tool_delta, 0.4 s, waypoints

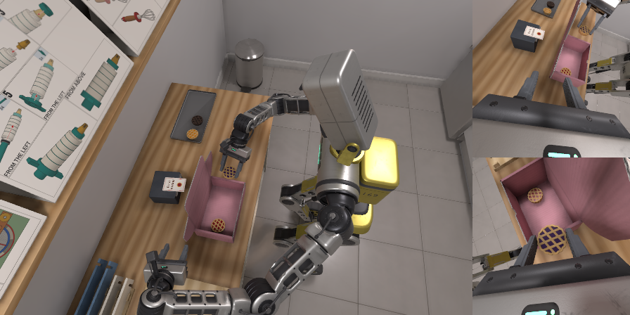R -67 985 491, -29 79 -54, -88 0 48, 56. L -225 885 174, 6 65 76, 100 0 -7, 50. Base. Camera 1917, -4 87 49, 100 4 0

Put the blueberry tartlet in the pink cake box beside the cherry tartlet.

R587472580519501476499 L500500500500500500500 B500500500
